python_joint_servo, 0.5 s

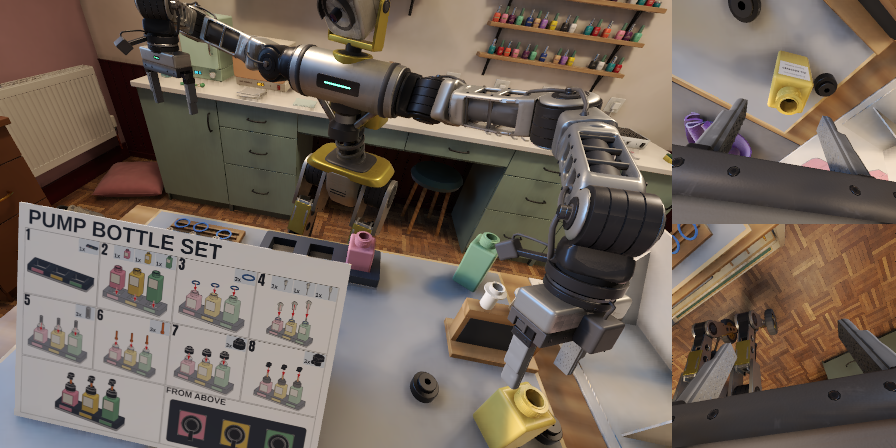R joints 5 99 15 124 -70 101 -143, 300 -360 250, 0 0 -100, 0 -100 0, 110. L joints 114 58 -123 62 -83 76 42, 533 525 180, 17 16 -97, -66 75 1, 76. Torso joints 385. Base. Camera 837 343 533, -73 -30 -62, -45 88 11
right.servo_j([0.093, 1.736, 0.269, 2.169, -1.225, 1.768, -2.494])
right.gripper.move(0.110)
left.servo_j([1.990, 1.021, -2.139, 1.074, -1.447, 1.321, 0.731])
left.gripper.move(0.076)
torso.move(0.385)
base.move(0.000, 0.000, 0.000)

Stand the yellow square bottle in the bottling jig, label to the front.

right.servo_j([0.092, 1.736, 0.269, 2.169, -1.225, 1.768, -2.494])
left.servo_j([1.917, 0.998, -2.132, 0.976, -1.435, 1.256, 0.692])
